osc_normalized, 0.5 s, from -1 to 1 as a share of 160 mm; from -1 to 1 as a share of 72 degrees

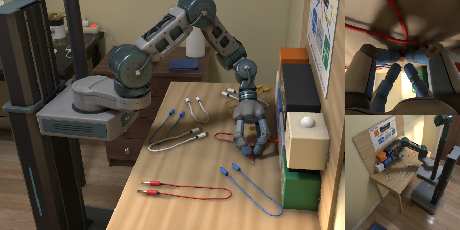R 591 -35 803, 17 -66 -73, 81 -33 49, 16, tips 0 -19 156, 19 0 155, 0 16 154, -16 0 154. Base. Camera 676 -1212 1551, -24 85 -47, 97 25 -5

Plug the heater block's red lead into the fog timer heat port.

[0.000, -0.001, -0.003, 0.000, 0.000, 0.000, 0.99, 0.000, 0.121, -0.082, -0.156, 0.000, -0.147, 0.000, -0.142, -0.130, 0.142, 0.000, -0.124, 0.000, 0.000, 0.000]
